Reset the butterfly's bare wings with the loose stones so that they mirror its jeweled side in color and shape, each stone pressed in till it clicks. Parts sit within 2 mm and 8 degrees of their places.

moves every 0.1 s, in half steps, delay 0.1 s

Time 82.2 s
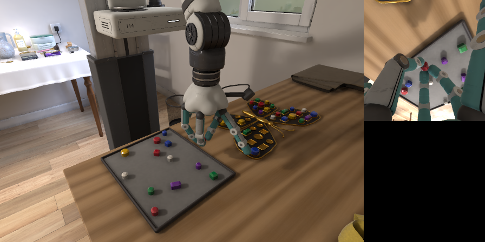C531 R513579364500600500420500440013t500486646i608465634m509512647r491512647l392465634e483435418

R542498597
R542498597
R540498597
R539502596
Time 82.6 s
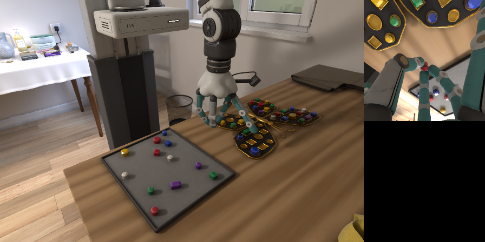C531 R523579385500600500420500440013t500486646i608465634m509512647r491512647l392465634e489429428

R539506594
R535514588
R530518577
R523520556
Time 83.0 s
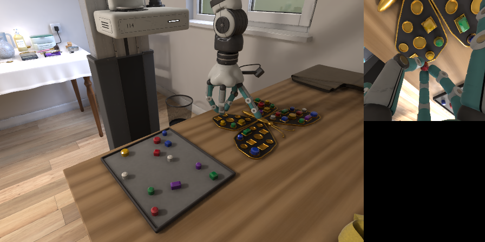C531 R532581406500600500420499440013t500486646i608465634m509512647r491512647l392465634e497427437

R514520537
R504512519
R499502506
hold
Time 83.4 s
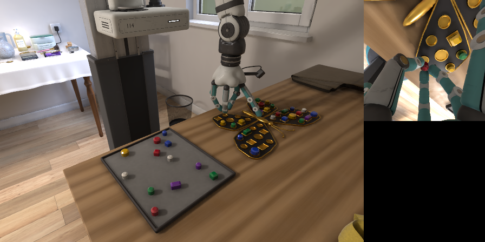C531 R536585415500600500420500440013t500486646i608465634m509512647r491512647l392465634e502429440

hold
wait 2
R496498498
hold
hold
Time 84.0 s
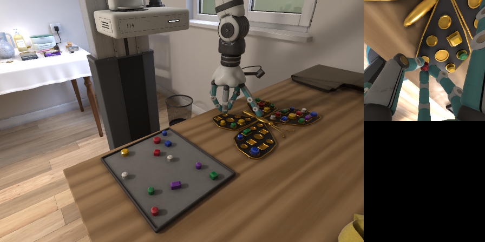C531 R535585414500600500420500440013t500486646i608465634m509512647r491512647l392465634e501429440

hold
R497506501
R497514501
R497516501
R497512501
